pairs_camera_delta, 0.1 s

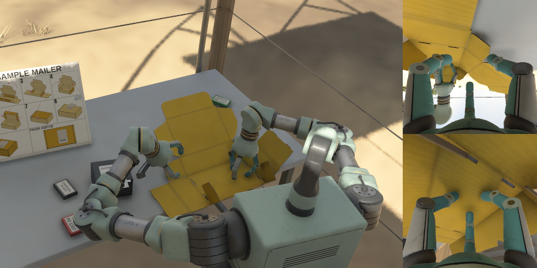R 133 137 1911, -20 85 50, 55 51 -66, 48, tips 0 -32 147, 28 16 147, -27 15 147. L -98 98 1801, 37 34 86, -92 -1 40, 74, tips 0 45 147, 39 -23 146, -39 -23 147. Base. Camera 1291, 12 -78 -62

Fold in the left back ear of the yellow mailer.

R: position x=+1 y=+11 z=+8 rotation rx=-0.7 ry=-0.5 rz=+0.0 grip=+13 thumb thumb_x=+0 thumb_y=-1 thumb_z=+1 index index_x=+20 index_y=+1 index_z=+4 middle middle_x=+0 middle_y=+0 middle_z=-1 | L: position x=-12 y=+13 z=+42 rotation rx=+0.5 ry=-11.4 rz=-9.9 grip=+1 thumb thumb_x=+0 thumb_y=+0 thumb_z=+0 index index_x=+0 index_y=-1 index_z=+0 middle middle_x=+0 middle_y=+0 middle_z=+0 | base forward=+0 left=+0 turn_left=+0.0
